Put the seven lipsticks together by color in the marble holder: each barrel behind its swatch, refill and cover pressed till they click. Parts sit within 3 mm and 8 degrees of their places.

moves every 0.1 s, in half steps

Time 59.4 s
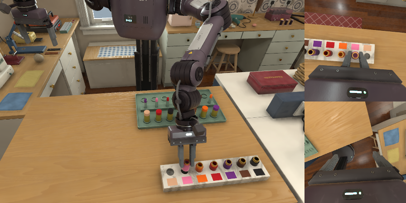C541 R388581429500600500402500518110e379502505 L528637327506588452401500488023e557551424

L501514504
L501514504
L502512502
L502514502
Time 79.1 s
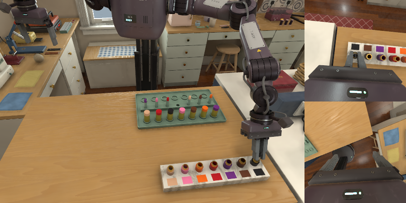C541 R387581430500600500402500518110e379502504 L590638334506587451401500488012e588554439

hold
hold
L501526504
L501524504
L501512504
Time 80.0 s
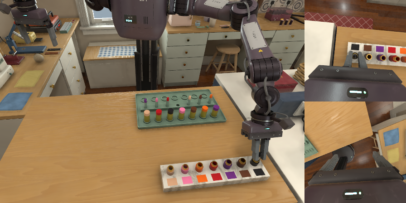C541 R388581429500600500402500518110e379502505 L590638334506588453401500488023e588554439

hold
hold
L497492504
L497472504
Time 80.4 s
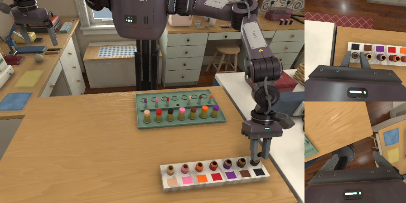C541 R388581429500600500402500518110e379502505 L590637334506588453401500489028e588553439

L496450509
L485442536500506500500e527466530
L472446568500514500500
L464468591500518500500
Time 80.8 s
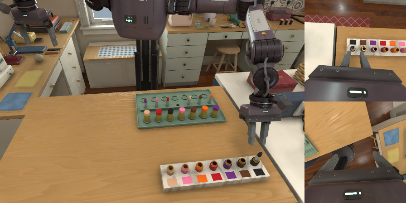C541 R388581429500600500402500518110e379502505 L586626344503588452400500495028e595547447

L460494602500518500500
L459506604500518500500
L458508602502518500500
L455510603502518500500
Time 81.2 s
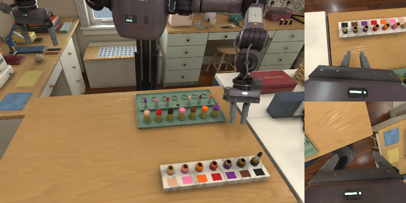C541 R388581429500600500402500518110e379502505 L577627366496588452400500509028e607551465

L455510605500518500500
L457508606500518502500
L457506606502518500500
L457508604502518500500
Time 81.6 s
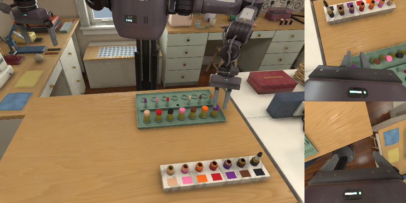C541 R388581429500600500402500518110e379502504 L567629389490588453403500522028e613559483

L457510604502518500500e507536571
L460510602500518500500e500538573
L461506594500516500500e498532571
L469506575502510500500e497526555
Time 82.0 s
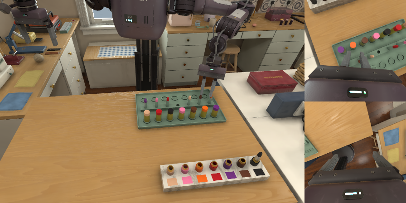C541 R388581429500600500402500518110e379502504 L559630410484588454406501534028e613567500

L477504553
L488502528
hold
hold
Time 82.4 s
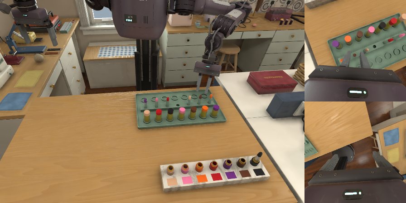C541 R388581429500600500402500518110e379501504 L557631414483588455406500535028e613570505

hold
hold
hold
L500500502
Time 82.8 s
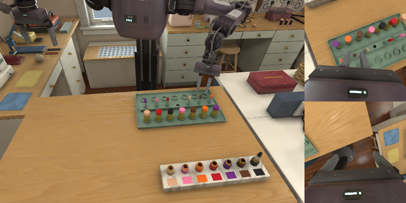C541 R388581429500600500402500518110e379501504 L557631414483588455406500535028e613570505

L502500502
L502500502
hold
hold
L499524504
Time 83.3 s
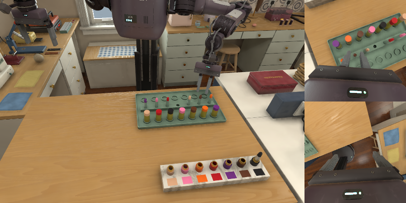C541 R388581429500600500402500518110e379501504 L557631414483588455406500535028e613570505

L497548504
L500552502
L502544502
L500526502
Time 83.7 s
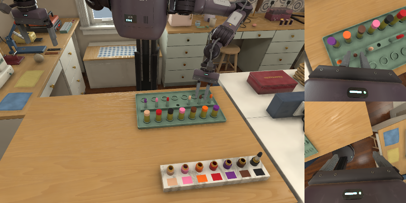C541 R388581429500600500402500518110e379501504 L557642415484588456406500535028e613568505

hold
hold
L499498504498500500472
hold
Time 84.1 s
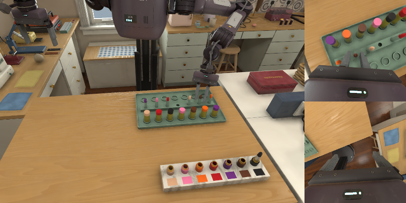C541 R388581429500600500402500518110e379501504 L557643415484588455406500535028e613568505

hold
hold
hold
hold
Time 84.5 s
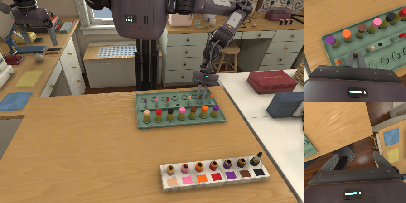C541 R388581429500600500402500518110e379501504 L557643415484588455406500535012e613568505

L500494502
L498476502
L498456498
L505438485500494500500
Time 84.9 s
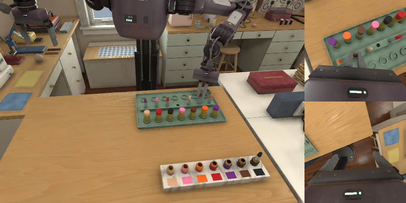C541 R388581429500600500402500518110e379501504 L557638414484588455406500535012e613568505

L511428465500486500500
L516440438502484500500
L520458416500484500500
L522474407500484500500
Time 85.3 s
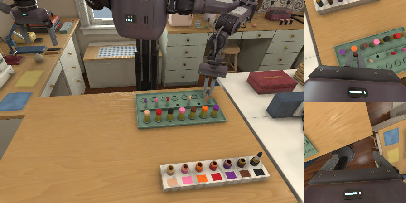C541 R388581429500600500402500518110e379501504 L560626401488588454403500524012e614563492

L525486405500486500500
L524492407498486500500
L524492407498484500500
L524494407498484500500
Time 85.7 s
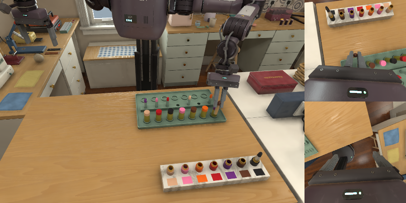C541 R388581429500600500402500518110e379501504 L566624380494588453401500513012e611555474

L525494405498484500500e468464424
L525494405498484500500
L525492405498484500500
L524496409500486498500
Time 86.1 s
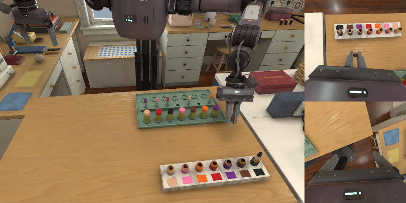C541 R388581429500600500402500518110e379502504 L572623358499588452400499501012e603549458

L524494407500486498500
L524498411498484500500
L522504419498486500500
L515510442498492500500
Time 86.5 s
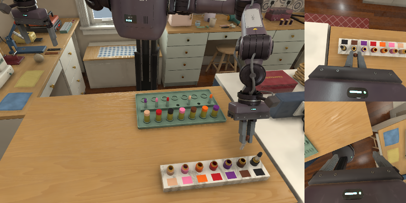C541 R388581429500600500402500518110e379502505 L577623338505588453401500490012e591547443

L509514465
L507512487
L504506501
L501502504
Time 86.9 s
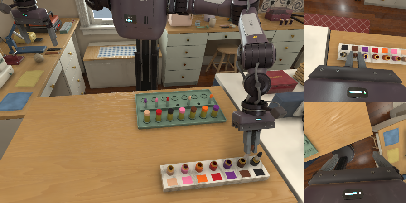C541 R388581429500600500402500518110e379502505 L578626333505588452401500488012e587549439

hold
hold
hold
hold
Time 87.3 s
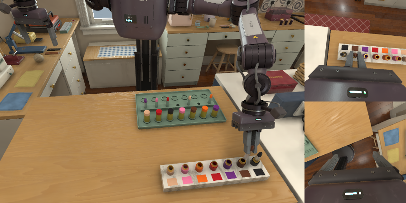C541 R388581429500600500402500518110e379502505 L578626332505588452401500488012e586549439

hold
L497496504
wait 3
L499504504
L499510504
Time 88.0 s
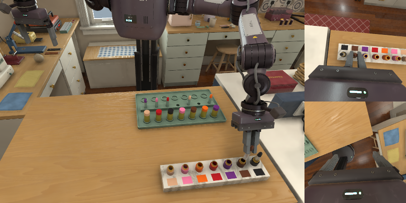C541 R388581429500600500402500518110e379502505 L578627333505588452401500489012e586549439

L499514504
L499514504
L499516504
L499514504
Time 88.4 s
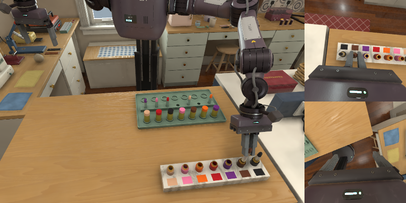C541 R388581429500600500402500518110e379502505 L578630333505588452401500489012e586550438

L499508504
hold
hold
hold
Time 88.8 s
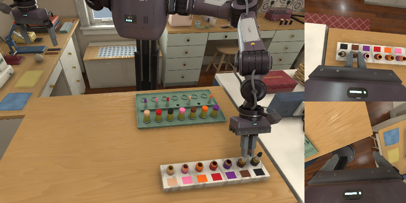C541 R388581429500600500402500518110e379502505 L578632333505588452401500489012e586551438

hold
L500510502e488502489
L500522502e483504484
L500522502e488510489
